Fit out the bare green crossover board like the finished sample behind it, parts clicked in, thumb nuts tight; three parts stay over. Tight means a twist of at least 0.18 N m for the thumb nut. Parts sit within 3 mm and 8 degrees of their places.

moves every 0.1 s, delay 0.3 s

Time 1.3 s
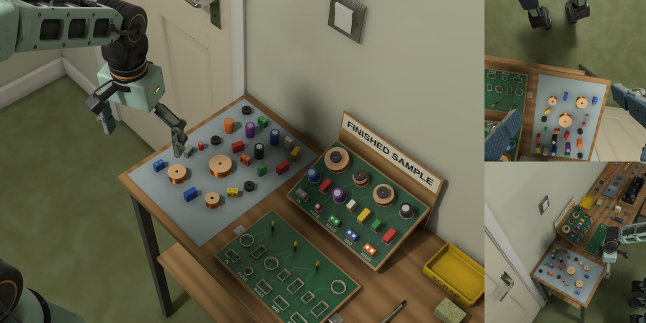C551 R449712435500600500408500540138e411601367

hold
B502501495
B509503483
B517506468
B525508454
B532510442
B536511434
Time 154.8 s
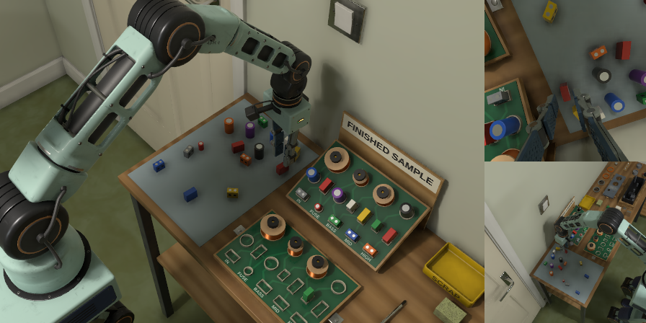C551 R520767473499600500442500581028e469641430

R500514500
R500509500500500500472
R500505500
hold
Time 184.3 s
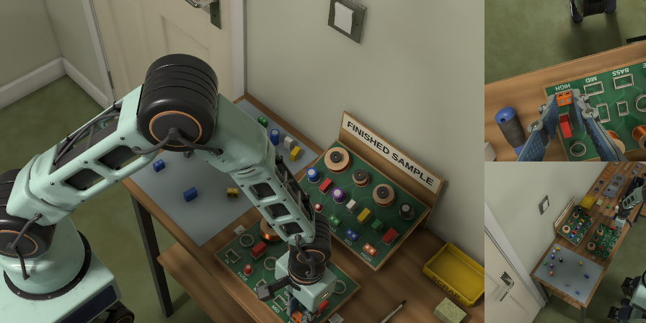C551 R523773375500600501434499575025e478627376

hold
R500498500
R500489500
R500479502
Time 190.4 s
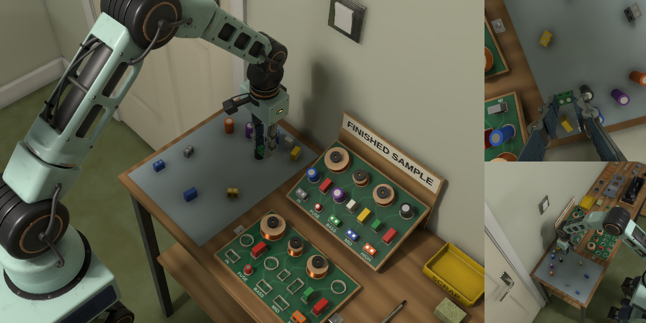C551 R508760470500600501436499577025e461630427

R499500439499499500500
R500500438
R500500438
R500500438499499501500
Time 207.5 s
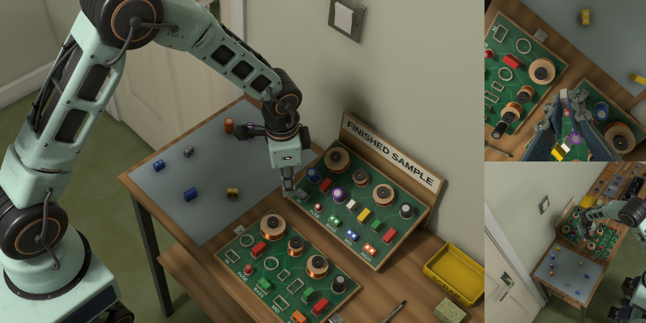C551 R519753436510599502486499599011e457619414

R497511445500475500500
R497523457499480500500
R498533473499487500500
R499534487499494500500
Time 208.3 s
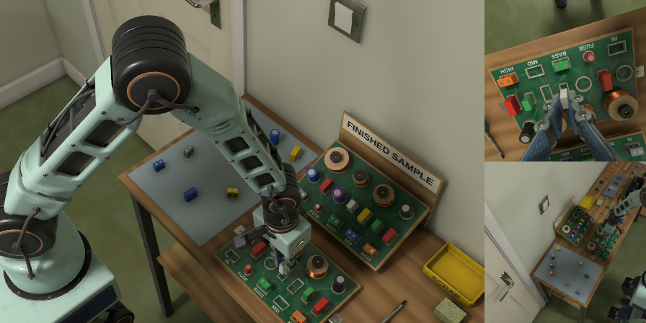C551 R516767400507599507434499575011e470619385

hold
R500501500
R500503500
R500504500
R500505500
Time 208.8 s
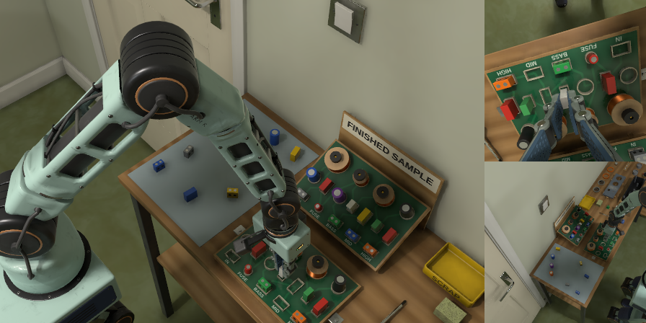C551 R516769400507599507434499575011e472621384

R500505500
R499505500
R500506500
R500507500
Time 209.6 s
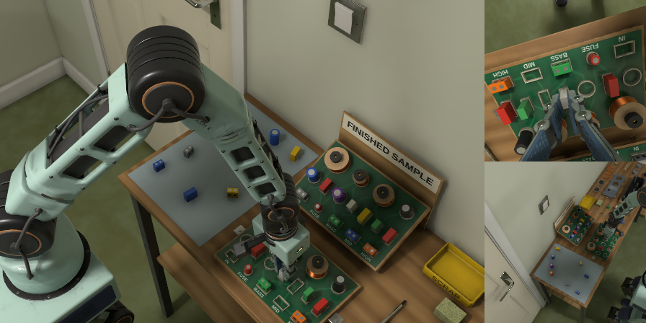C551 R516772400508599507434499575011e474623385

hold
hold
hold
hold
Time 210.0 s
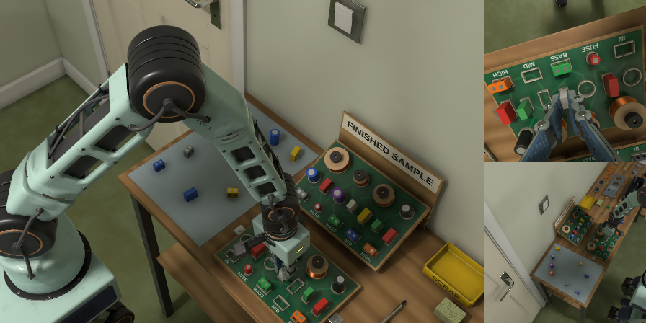C551 R516772400508599507434500575011e474623385

R500501499500500500510
R500501499500500500506
hold
hold
R500499501
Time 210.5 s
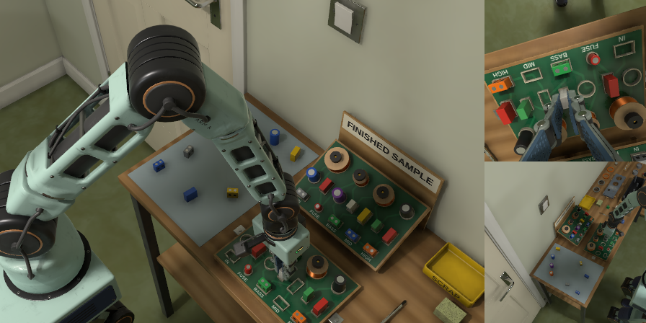C551 R516772400508599507434500575013e474623385

R500491501
R500481501
R500469508500499501500
R502461519500497501511
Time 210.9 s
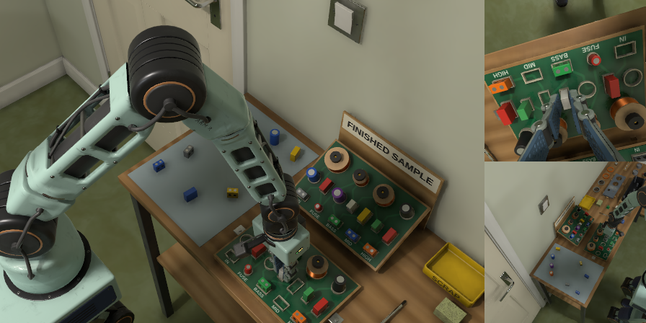C551 R516772400508599507434500575017e474623385

R505465536500496500500
R506477549500495500500
R508488559500494500500
R508496562500494500500
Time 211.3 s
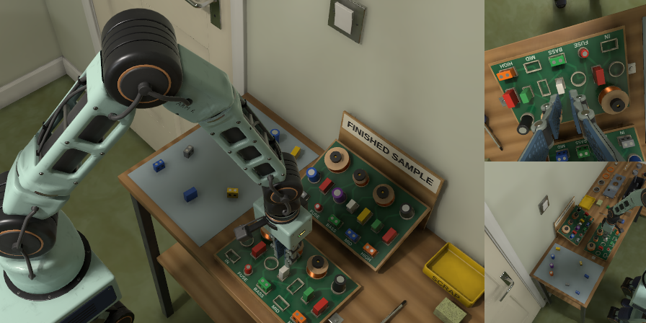C551 R517759404507599508432499574018e465616386

R507500561500494500500
R508501562500493500500
R508500560501493500500
R508500562501493500500
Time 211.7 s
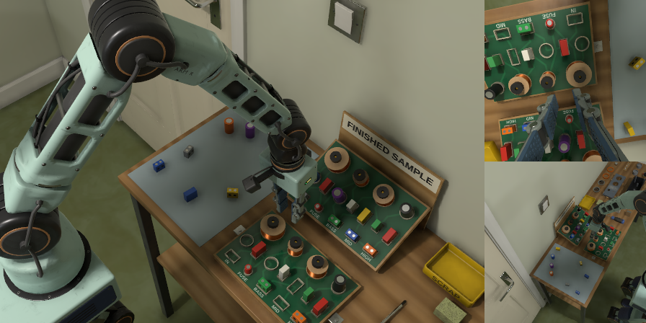C551 R520753427506600508427500568028e464617397

R507502562501494499500
R507505560501494499500
R507515555501494499500
R507528550501495500500
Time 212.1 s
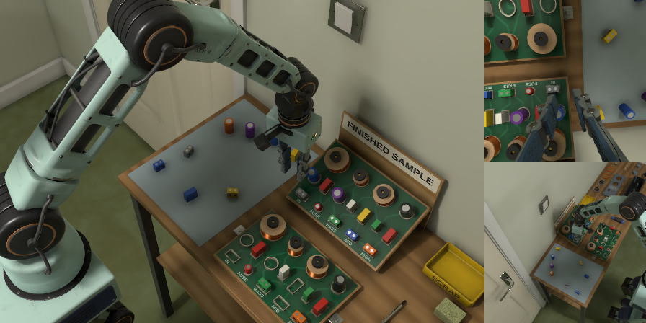C551 R524753454505600508420499560028e467625410

R504531535501497500500
R502527520501498499500
R501515507
hold
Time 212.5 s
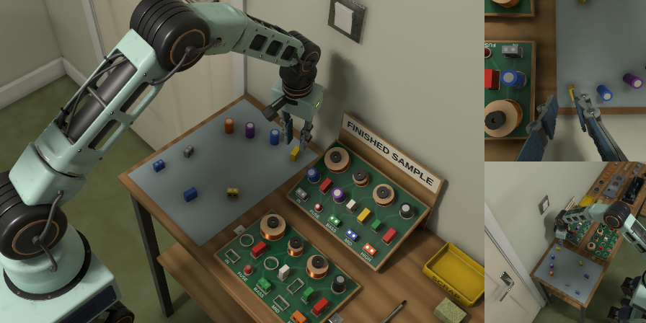C551 R527760479504600508415499553028e472639424

hold
hold
R500506500
R501512500
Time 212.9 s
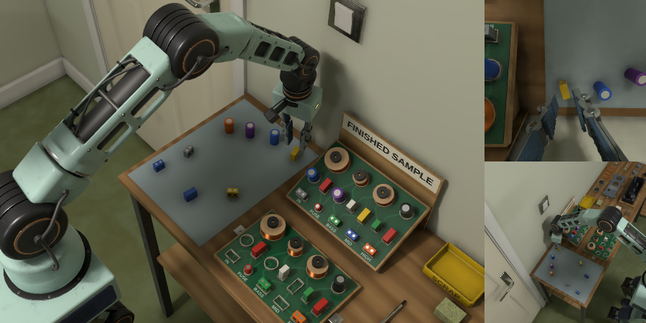C551 R528767484505599509414499552028e474646428

R501517500
R500516500
R499514500
R500510500500500500472
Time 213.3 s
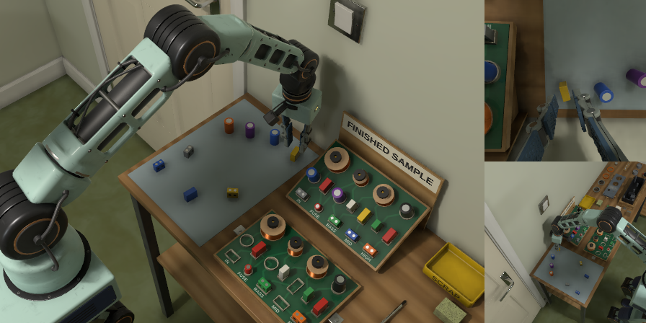C551 R528770484505599509414499552028e475647428

hold
hold
hold
hold
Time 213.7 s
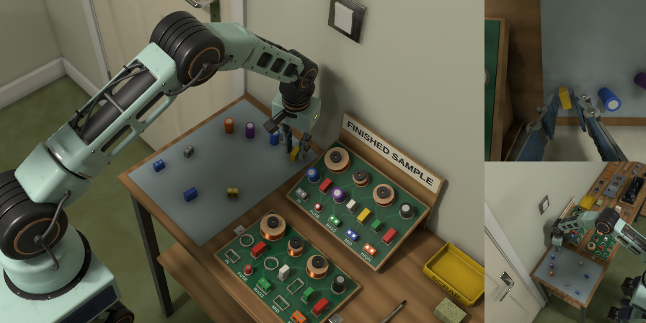C551 R528776484505599509414499552028e476651430

hold
R500498500
R500489500
R500477498
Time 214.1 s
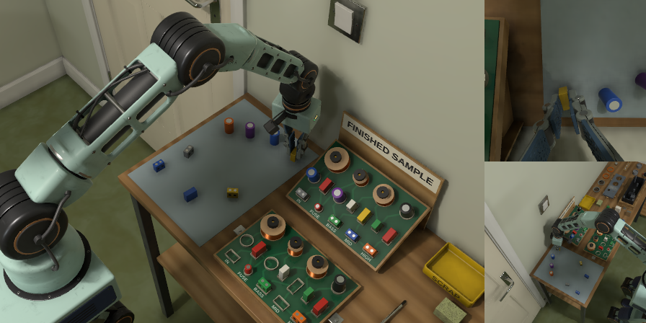C551 R528776484505599509414499552013e476651430

R500461491500501500500
R499452481500502500500
R498455464500504500500
R497464449499505501500
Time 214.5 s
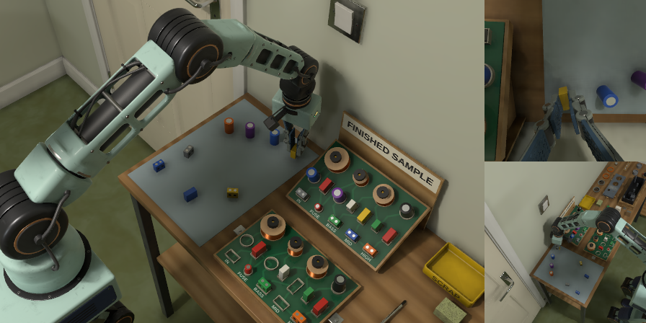C551 R528771484505599509414499552013e475647428

R497480440499505501500
R497493435499506501500
R497500434499506501500
R498501436499506501500
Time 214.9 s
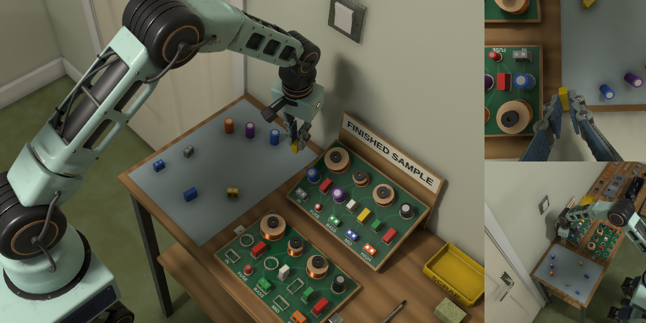C551 R527752469506599510417500556013e469630417

R497501435499506501500
R497500436500506500500
R497500435500507500500
R497501435499506501500
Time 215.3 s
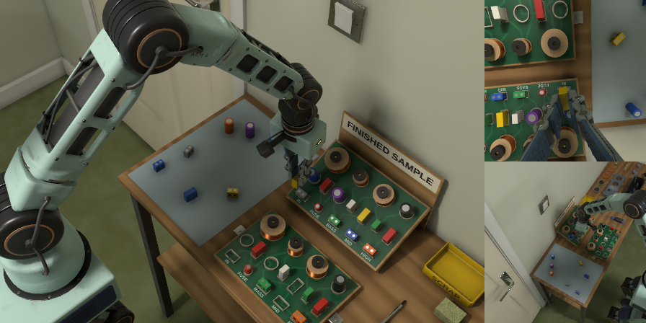C551 R525750441506599509423500563013e466620403

R497506437499506501500
R497514442499506500500
R498528457499504500500
R499540474499502500500
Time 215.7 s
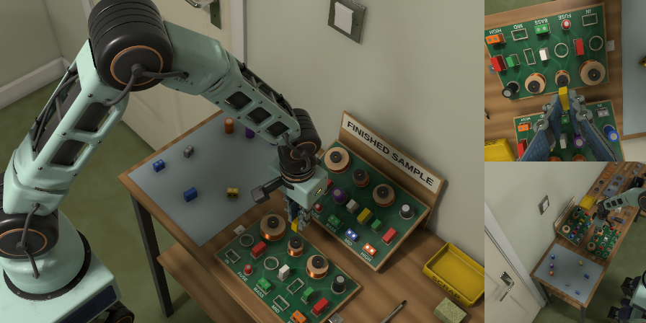C551 R524751413507599508429499570013e463615389

R500539488
R500529497
R499515500
hold
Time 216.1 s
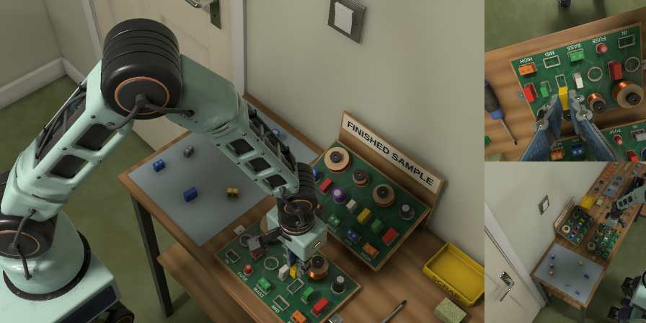C551 R522762394507599508433499574013e469619381

hold
hold
hold
R500501501
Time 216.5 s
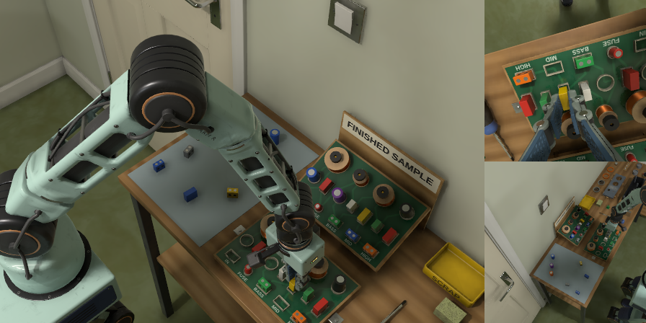C551 R522770393507599507433500575013e474623381

R500503501
R500505500
R500506500501501500500
R501505500
R500505500500500500500
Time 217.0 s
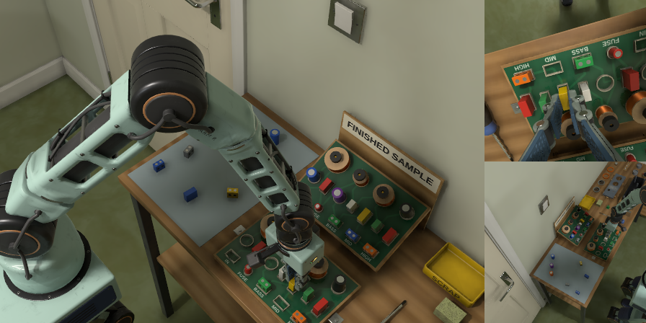C551 R522771393507599507433500575013e475624381

R500506500
R500509500
R500511500
R501500500
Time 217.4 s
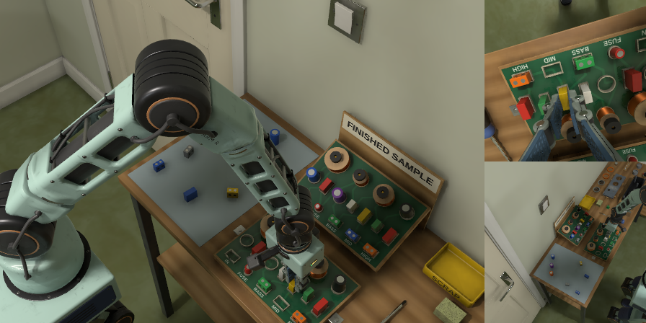C551 R522772393508599507434499575013e476625380

hold
hold
hold
hold
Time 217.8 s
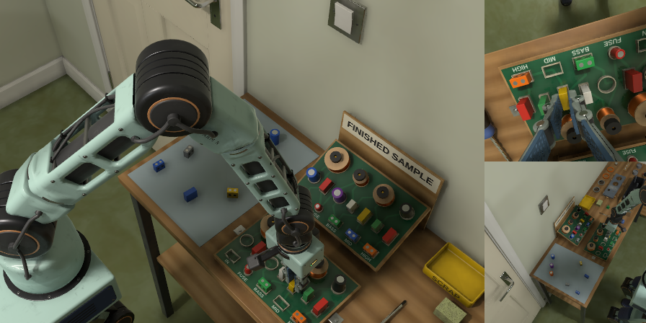C551 R522772393507599507434499575013e476625380

hold
R501500500500500500510
R500500500500500500506
hold
hold
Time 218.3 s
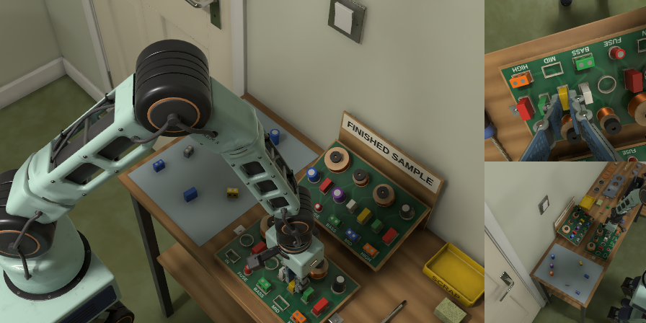C551 R522772393507599507434499575013e476625380

R500498500
R500491500
R499484501
R496482504500498500500
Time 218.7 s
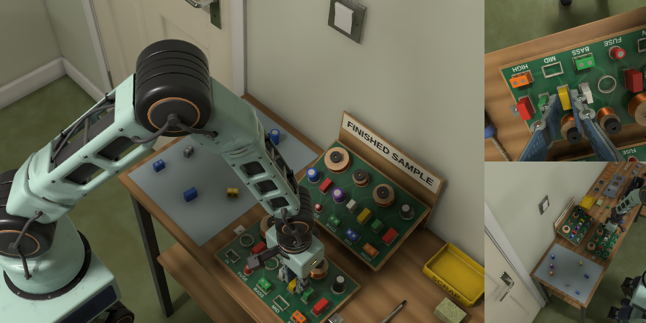C551 R522772393507599507434499575019e476625380

R489486511500494500521
R478492523499488499500
R467497535499482499500
R459500544498478500500
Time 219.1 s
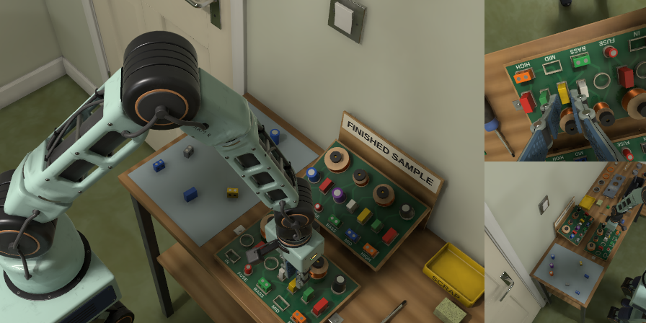C551 R521767394507599508433499574019e472621381

R456501546498476500500
R456500546498475500500
R455500547499475500500
R455500548499475500500
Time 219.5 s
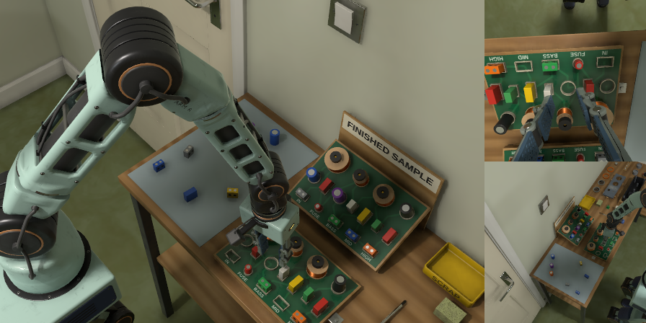C551 R508764408506600508416501555040e466617388

R455500547498476500500
R455500546498476500500
R454500547498475501500
R456500546498476501500
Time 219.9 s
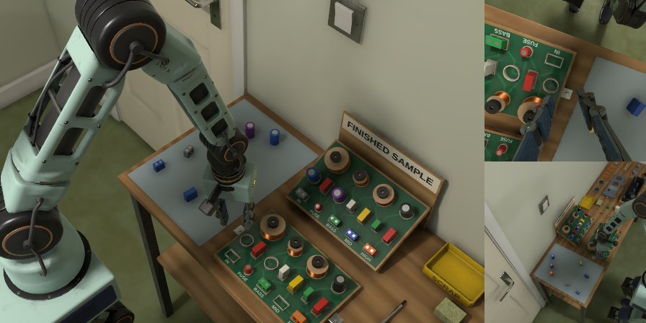C551 R489764429505600507402503520040e458614401

R456501547498476501500
R455501546498476501500
R456500546498476501500
R459501543498477501500
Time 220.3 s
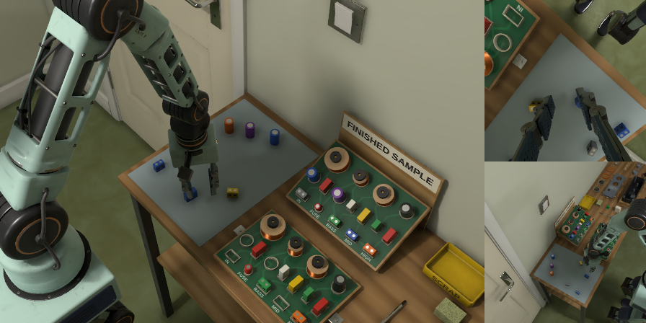C551 R470764449502600504402503483040e449614415

R464503537498480501500
R476506525499487501500
R488507512500494501500
R496504505
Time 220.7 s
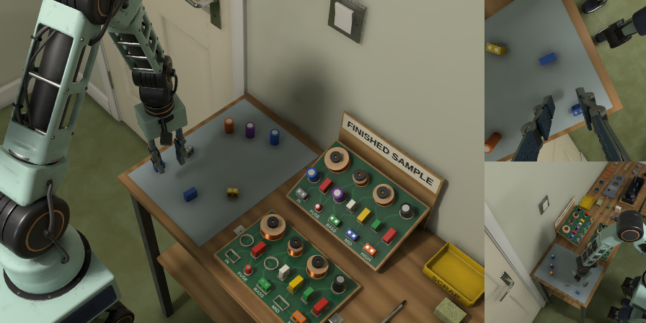C551 R451765469500600501414501449040e443618426

hold
hold
R500501499
R500506500
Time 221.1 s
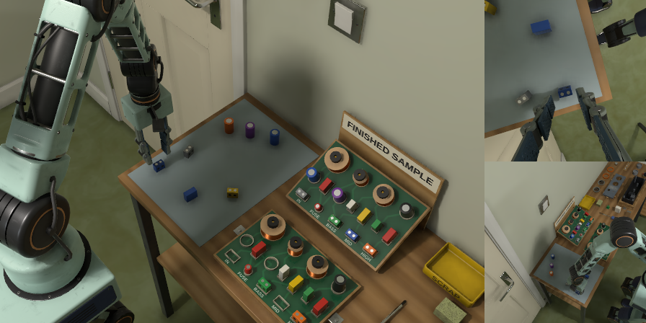C551 R444767477499600499421499438040e441622432

R500512500
R500517500
R500518499
R500514500
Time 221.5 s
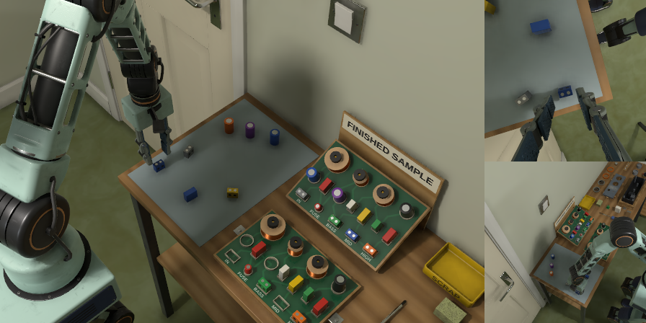C551 R444768477499600500421499438040e442622432

R500509500500499500460
R500505500
hold
hold
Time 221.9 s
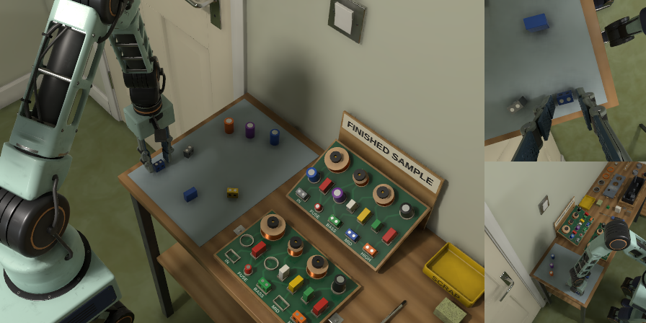C551 R444775476499600499421499438040e443627437

hold
hold
R501498500
R501490500500501500500
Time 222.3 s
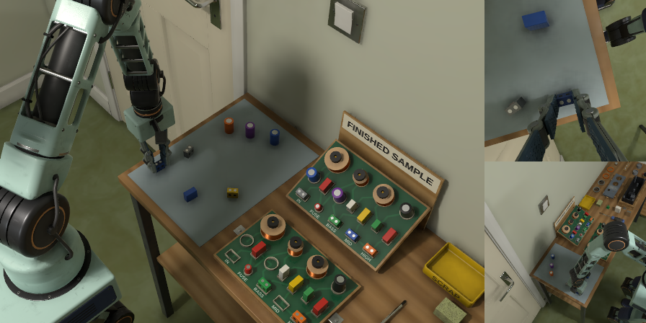C551 R444776476499600499422499438025e443627438

R502480497500502500500
R509471488500506500500
R517468477500510500500
R527476465500516500500
